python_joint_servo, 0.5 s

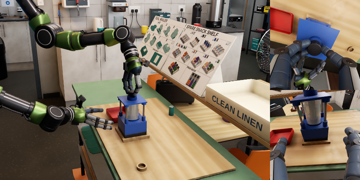R joints 4 -28 87 105 -46 -22, 425 -160 115, 96 0 -27, 0 -100 0, 126, tips 0 -75 146, 12 74 147, -12 74 147. L joints -34 28 71 28 -71 133, 550 -158 214, -1 1 -100, 19 -98 -1, 21, tips 0 20 144, 12 -18 146, -12 -19 146. Torso joints 845. Base. Camera 166 -1205 644, 33 87 -35, 94 -35 1
right.servo_j([0.068, -0.490, 1.510, 1.836, -0.796, -0.390])
right.gripper.move(0.126)
right.move_thumb(0.000, -0.075, 0.146)
right.move_index(0.012, 0.074, 0.147)
right.move_middle(-0.012, 0.074, 0.147)
left.servo_j([-0.597, 0.485, 1.242, 0.496, -1.245, 2.319])
left.gripper.move(0.021)
left.move_thumb(0.000, 0.020, 0.144)
left.move_index(0.012, -0.018, 0.146)
left.move_middle(-0.012, -0.019, 0.146)
torso.move(0.845)
base.move(0.000, 0.000, 0.000)

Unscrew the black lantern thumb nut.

right.servo_j([0.066, -0.490, 1.509, 1.838, -0.794, -0.392])
left.servo_j([-0.662, 0.422, 1.343, 0.111, -1.069, 2.974])
left.gripper.move(0.006)
left.move_thumb(0.000, 0.004, 0.138)
left.move_index(0.012, -0.005, 0.142)
left.move_middle(-0.012, -0.007, 0.142)
